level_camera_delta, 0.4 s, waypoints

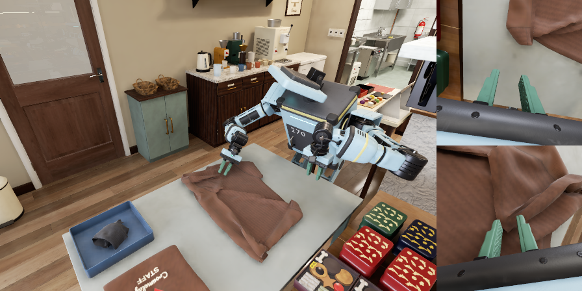R 28 812 1069, -45 80 -40, -87 -49 2, 25. L 413 640 825, 4 100 4, -65 0 76, 33. Base. Camera 1649, 0 51 86, 100 0 0

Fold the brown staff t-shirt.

R502488502500500500503 B500500500
